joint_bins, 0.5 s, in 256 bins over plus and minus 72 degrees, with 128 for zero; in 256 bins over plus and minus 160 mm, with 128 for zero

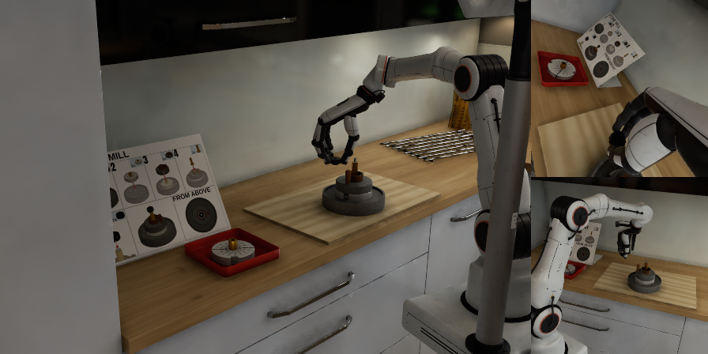R joints 7 18 84 16 73 -92, 676 53 205, -1 0 -100, 61 79 0, 27, tips 22 43 176, 30 91 178, 5 91 178, -18 86 173, -39 89 155. Torso joints 503. Base. Camera -901 1116 783, 84 -44 -32, -46 -89 0

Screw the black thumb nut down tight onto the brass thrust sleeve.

141 144 105 124 134 130 22 128 128 128 128 128 128 128 128 128 128 128 128 128 128 128 128 128 128 128
